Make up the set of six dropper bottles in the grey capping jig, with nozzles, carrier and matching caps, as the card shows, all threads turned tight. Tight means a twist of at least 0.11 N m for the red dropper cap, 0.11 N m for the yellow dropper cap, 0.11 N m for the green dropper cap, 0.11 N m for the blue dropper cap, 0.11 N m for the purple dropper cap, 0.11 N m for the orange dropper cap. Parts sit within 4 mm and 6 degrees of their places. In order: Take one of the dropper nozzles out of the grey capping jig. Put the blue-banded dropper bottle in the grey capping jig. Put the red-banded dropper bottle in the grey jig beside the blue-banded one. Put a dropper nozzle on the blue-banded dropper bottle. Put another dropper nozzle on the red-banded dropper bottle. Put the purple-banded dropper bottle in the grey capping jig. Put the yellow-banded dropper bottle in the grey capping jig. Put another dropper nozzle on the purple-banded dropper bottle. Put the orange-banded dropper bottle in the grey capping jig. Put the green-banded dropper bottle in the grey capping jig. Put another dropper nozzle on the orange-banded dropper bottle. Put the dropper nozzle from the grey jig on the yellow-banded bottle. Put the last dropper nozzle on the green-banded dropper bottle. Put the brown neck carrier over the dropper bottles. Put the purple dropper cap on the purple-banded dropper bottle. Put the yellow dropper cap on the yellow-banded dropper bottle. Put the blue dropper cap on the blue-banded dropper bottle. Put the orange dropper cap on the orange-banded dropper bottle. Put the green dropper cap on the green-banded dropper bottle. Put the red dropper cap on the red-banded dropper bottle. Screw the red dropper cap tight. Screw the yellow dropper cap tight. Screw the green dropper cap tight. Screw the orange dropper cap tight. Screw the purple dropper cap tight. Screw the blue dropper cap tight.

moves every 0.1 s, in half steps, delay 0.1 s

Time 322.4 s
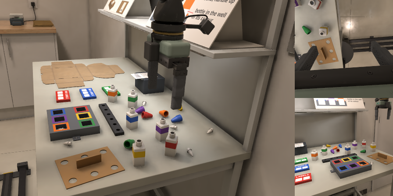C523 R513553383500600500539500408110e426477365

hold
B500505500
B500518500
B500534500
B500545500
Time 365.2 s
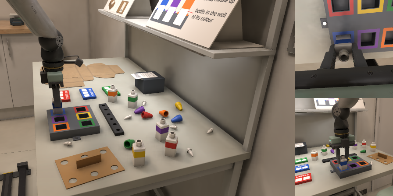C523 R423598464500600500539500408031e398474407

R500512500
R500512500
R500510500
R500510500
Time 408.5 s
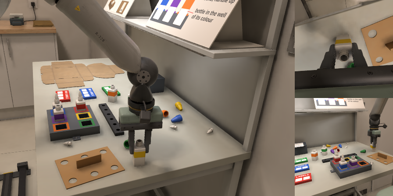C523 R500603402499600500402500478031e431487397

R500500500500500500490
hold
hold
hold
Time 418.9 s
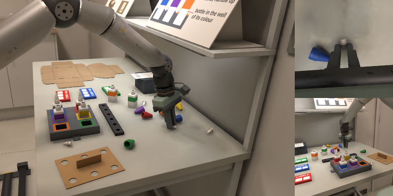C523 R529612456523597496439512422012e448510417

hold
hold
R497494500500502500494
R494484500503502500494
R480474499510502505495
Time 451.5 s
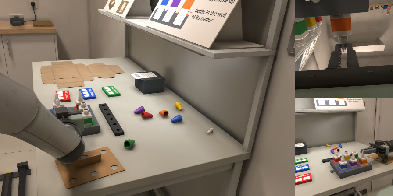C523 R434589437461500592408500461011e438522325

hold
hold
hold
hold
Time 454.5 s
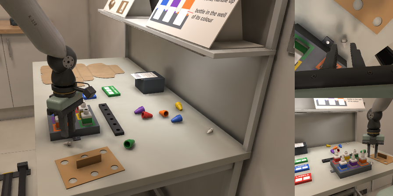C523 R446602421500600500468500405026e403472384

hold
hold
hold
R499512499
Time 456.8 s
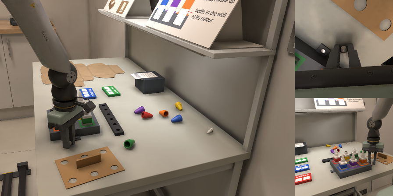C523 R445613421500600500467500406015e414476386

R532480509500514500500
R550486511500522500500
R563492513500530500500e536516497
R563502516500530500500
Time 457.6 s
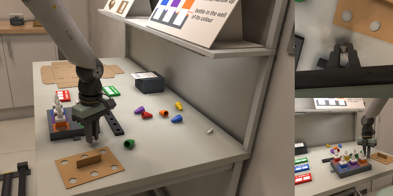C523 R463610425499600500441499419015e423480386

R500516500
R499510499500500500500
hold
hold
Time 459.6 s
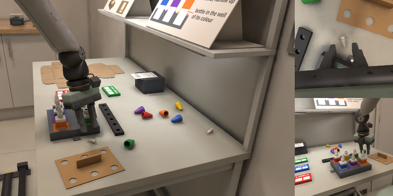C523 R461602427521596484440500420033e408474396

hold
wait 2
R500512500499492501500
R500526500499484501500
R500540500500484500500
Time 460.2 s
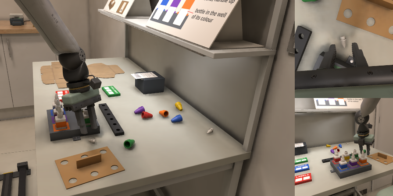C523 R461604427521596485444499417033e410475396

R500544500501488499497
R501534499500494500496e528514507
R501520499500498500497e520510504
R501508499e508504503
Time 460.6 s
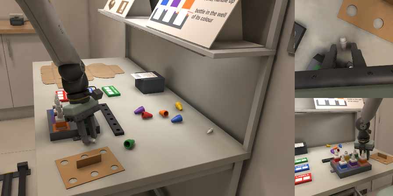C523 R461612427523596486450499413027e416478399

R499502501500500500497
hold
R500500500500500500497
hold
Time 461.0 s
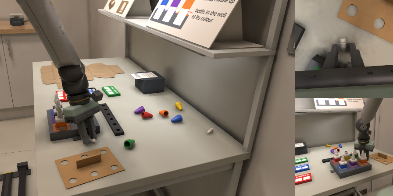C523 R461612427523596486450500413021e417478399

R500500500500500500497
hold
R500498500500500500497
hold
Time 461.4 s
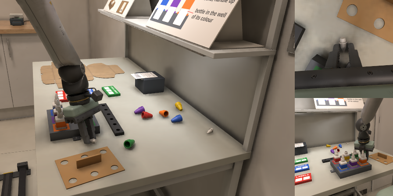C523 R461612427523596486450500413015e417478399

R501500499500500500497
hold
R500500500500500500497
hold
hold
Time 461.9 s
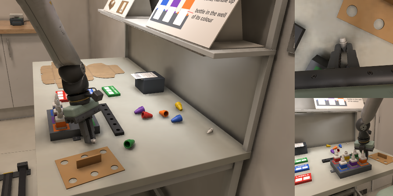C523 R461612427523596486450500413011e417478399

hold
R500492500500500500494
R499482501503500500494
R497466508513504505495
R495452515524508511500
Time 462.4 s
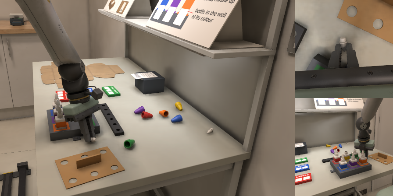C523 R461610427523597487450500413010e415477398

R492448521532510517500
R489448526539512522500
R489448529544514525500
R489446532547514528500
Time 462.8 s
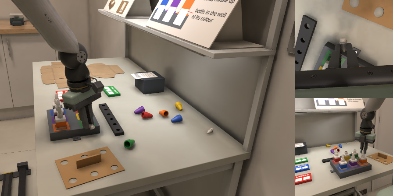C523 R459599432511599508443513419010e407473387

R487446533549514531500
R485448538552514536500
R485452540556516541500
R485464543559516544500
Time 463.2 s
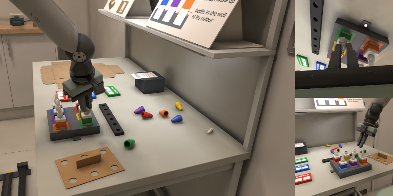C523 R456587439492590543430525434010e406474374

R485478543557514545500
R484490542556510549500
R482496540554508551500
R484498539551506551500
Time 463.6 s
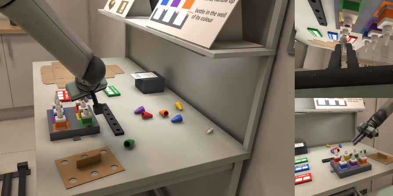C523 R452582449472557577415522452010e424488353

R485500538549504548500
R487506531540502542500
R490510522531502531500
R494510514519500518500
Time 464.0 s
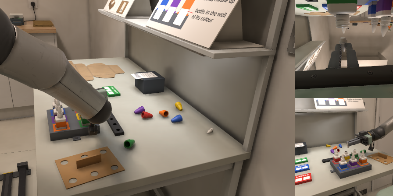C523 R449582456461513591408505460010e445517338

R498512507508500509500
R497508503503500503500
hold
R500500500
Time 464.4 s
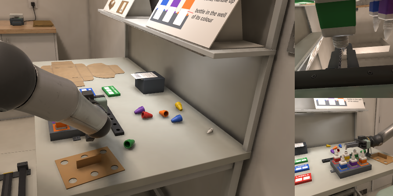C523 R448584459461501592408500461010e450528336

hold
hold
hold
R500504500
R500508500
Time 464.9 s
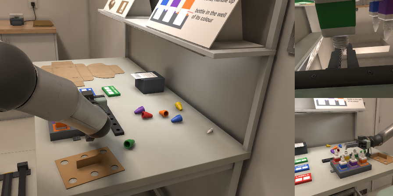C523 R448584459461501592408500461010e450528336

R500512500
R500512500
R500512500
R500512500
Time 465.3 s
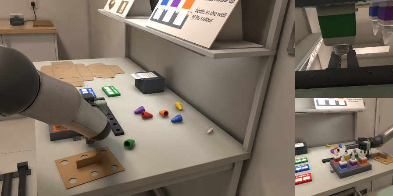C523 R448587459461501592408500461010e451530336

R500512500
R500512500
R500516500
R500518500
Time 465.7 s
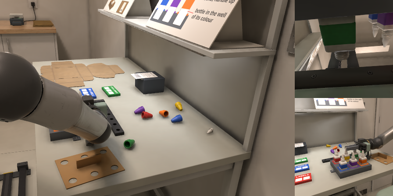C523 R448588459461500592408501461010e452532336

R500518500
hold
R500500500497500500500
hold
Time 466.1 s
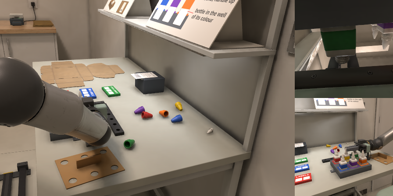C523 R448589459461499592408501461010e453534336

hold
hold
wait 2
R501502499497500500516
hold
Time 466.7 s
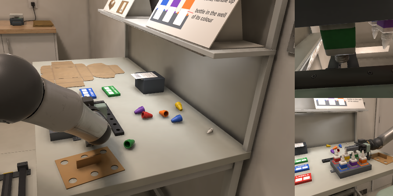C523 R448589459461500592408501461010e452533336

R500500500
hold
hold
hold
R503492500
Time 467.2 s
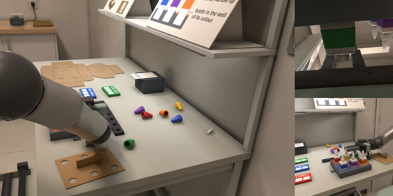C523 R448589459461501592408500461026e452532337

R509484498500500494500
R527482491498502480500
R552484485497506464500
R580498478496506445500
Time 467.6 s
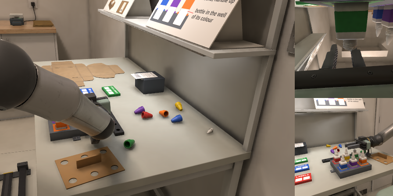C523 R453586457463506593408510462026e450528337

R606512474492506429506
R617518477490502420500
R621520482486498416500
R626522491481494417500
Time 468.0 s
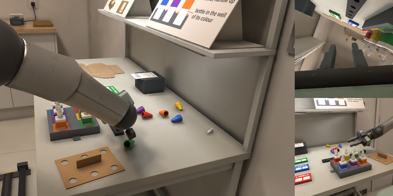C523 R476588452475530592426555462032e447520338

R626520496479490417500
R628520498474486418500
R628518498468482421500
R626520499465478423500
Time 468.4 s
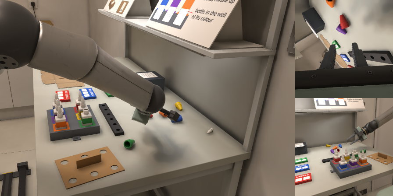C523 R505593451494556583476580445032e450515348

R626520499464476425500
R626520499460474426500
R626520499457470429500
R625520500452468433500
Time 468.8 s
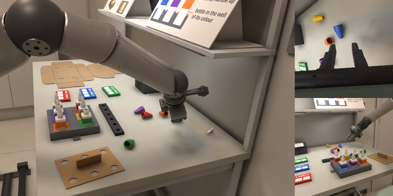C523 R530596450514573567526563427032e455514364

R622522500452470438500
R603522504457474450500
R582526501465480462500
R551524502478488476500
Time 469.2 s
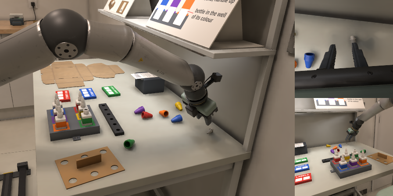C523 R558601451538581545565511425032e461520382

R524520503488496489500
R507512502
R501506501499500499500
hold
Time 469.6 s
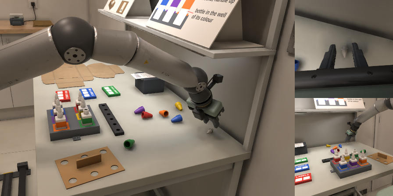C523 R564604451543581540569500427032e464524388

hold
hold
hold
R500508503500502500500
R501518504
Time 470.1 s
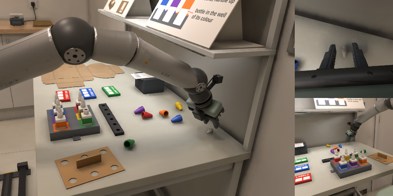C523 R564604451543581540569500427032e464524388

R505528506501502501500
R507530505501504501497
R504524504
R503512503499500499497
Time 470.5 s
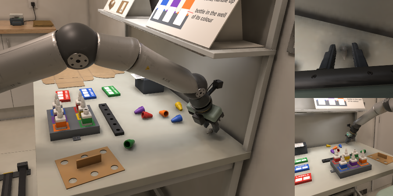C523 R564610452543581540567501426030e465528390

R501506501
R501502501500500500497
R500500500
R500500500500500500497
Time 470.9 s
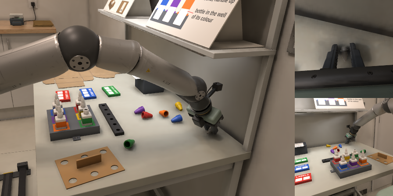C523 R565612453544581539567500426024e465529391

Re502504493
R500500500500500500497
hold
R499500501500500500497
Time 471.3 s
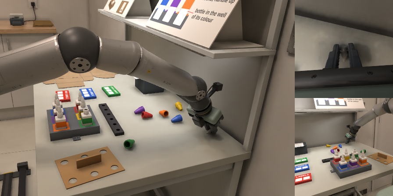C523 R565612452544581539567500426018e466530390

hold
hold
hold
R500492500500500500492
R496484498500500500492
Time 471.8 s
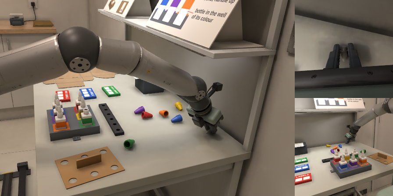C523 R565612453544581539567500426016e466529390

R481480491500498500492
R461480481500494500500
R436482469500492500500
R416490458501490501500
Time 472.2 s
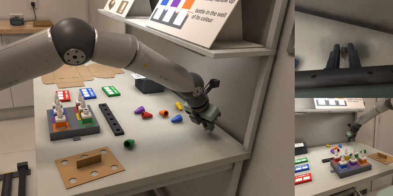C523 R562608451543581540568500426015e463523386

R400496453500488503500
R395500450499486501500
R392502449500486500500
R396504451501488501500
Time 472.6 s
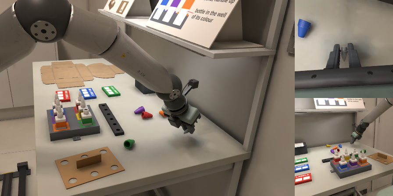C523 R539606440540581543574499433015e454509372

R416508461501490501500
R439514472501492501500
R464514484500494503500
R483512491
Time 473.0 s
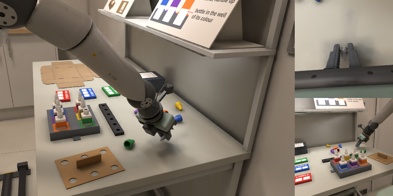C523 R520608431536581547579500439015e445502360

R494516497
R499516499
R500510500
hold
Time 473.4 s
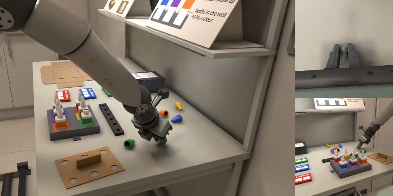C523 R518611430535581547580501440015e446504359

hold
hold
R501500501501500499517
hold
hold
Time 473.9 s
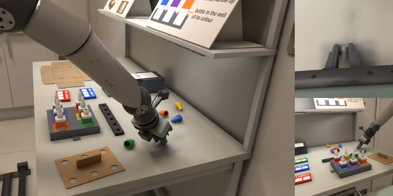C523 R518611430535581547580500440032e446504359

hold
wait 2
R499492499497500500500
R497484497494500503500
R496474496490500509500
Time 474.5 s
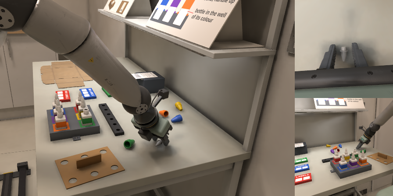C523 R518611430535581547580500440032e446503359

R495468491481500515500
R491464487472500520500
R488466487468500524500
R489478488471500524500
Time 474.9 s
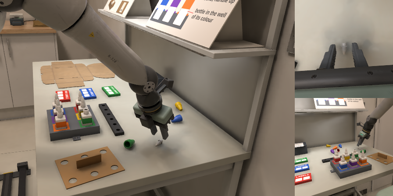C523 R516603428524592532580500440032e442496367

R491490490475500520500
R496500493484500512500
R499506499493500504500
hold
